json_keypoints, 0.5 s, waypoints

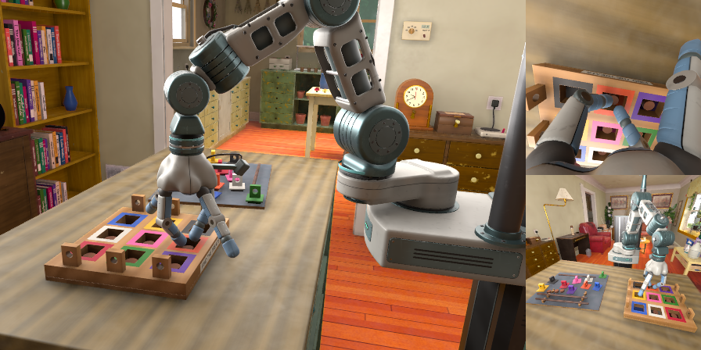R 505 277 48, 0 0 -100, 54 84 0, 9, tips 0 -14 157, 124 0 138, 0 14 157, -124 0 139. Base. Camera 230 978 396, 19 -94 -29, -98 -21 4
{"arm": {"points": [505.1, 276.8, 167.8, 497.2, 264.4, 47.9, 512.8, 288.8, 47.8], "thumb": [0.0, -14.1, 156.9], "index": [124.3, 0.0, 137.9], "middle": [0.0, 13.8, 157.3], "ring": [-123.6, 0.0, 138.6]}, "base": [0.0, 0.0, 0.000]}

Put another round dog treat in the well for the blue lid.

{"arm": {"points": [528.6, 194.6, 210.5, 519.4, 181.3, 90.5, 537.3, 208.8, 90.6], "thumb": [0.0, -16.3, 157.0], "index": [124.3, 0.0, 138.0], "middle": [0.0, 16.3, 157.3], "ring": [-123.2, 0.0, 138.7]}, "base": [0.6, 0.0, 0.000]}
